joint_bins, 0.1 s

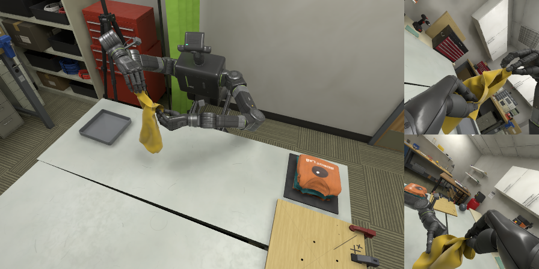R joints 137 13 -62 36 110 -78 -24, 657 -42 462, 21 37 -91, 45 78 42, 0, tips 12 38 125, 22 46 124, 2 48 126, -13 47 121, -28 49 109. L joints 99 36 -61 86 132 -32 46, 624 2 327, -29 -96 3, -96 29 0, 0, tips 15 -39 125, 22 -50 126, 7 -48 126, -13 -47 121, -28 -49 109. Torso joints 104. Base. Camera 1309 436 1026, -65 -22 -73, -34 94 2

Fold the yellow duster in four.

125 132 128 137 129 126 130 0 128 128 128 128 128 128 128 128 128 128 128 128 128 128 128 135 130 124 126 125 124 125 0 128 128 128 128 128 128 128 128 128 128 128 128 128 128 128 129 128 128 128
